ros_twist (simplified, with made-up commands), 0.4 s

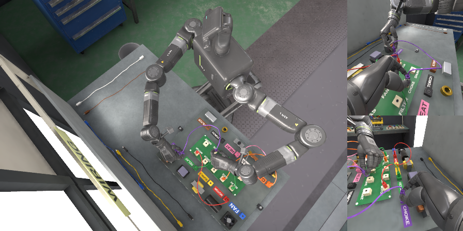R 448 284 73, -57 17 -81, 30 95 -1, 1, tips 16 35 124, 16 58 125, 7 45 62, -10 43 56, -22 42 51. L 288 374 83, -32 -50 -81, -84 55 -1, 1, tips 15 -35 124, 16 -58 125, 6 -45 63, -10 -43 56, -22 -42 51. Base. Camera 566 421 1169, -17 -29 -94, -85 53 -1

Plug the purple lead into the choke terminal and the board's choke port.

right_twist: {linear: {x: -0.001, y: 0.000, z: -0.002}, angular: {x: 0.00, y: 0.00, z: 0.00}}
right_gripper: {position: 0.000}
right_thumb: {thumb_x: -0.001, thumb_y: -0.018, thumb_z: 0.005}
right_index: {index_x: -0.001, index_y: 0.018, index_z: 0.007}
right_middle: {middle_x: 0.000, middle_y: 0.000, middle_z: 0.003}
right_ring: {ring_x: 0.001, ring_y: 0.004, ring_z: -0.001}
right_little: {little_x: 0.000, little_y: 0.000, little_z: 0.000}
left_twist: {linear: {x: -0.001, y: 0.000, z: -0.003}, angular: {x: 0.00, y: 0.00, z: 0.00}}
left_gripper: {position: 0.000}
left_thumb: {thumb_x: 0.000, thumb_y: 0.000, thumb_z: 0.000}
left_index: {index_x: 0.000, index_y: 0.000, index_z: 0.000}
left_middle: {middle_x: 0.000, middle_y: 0.000, middle_z: 0.000}
left_ring: {ring_x: 0.000, ring_y: 0.000, ring_z: 0.000}
left_little: {little_x: 0.000, little_y: 0.000, little_z: 0.000}
cmd_vel: {linear: {x: 0.000, y: 0.000}, angular: {z: 0.000}}
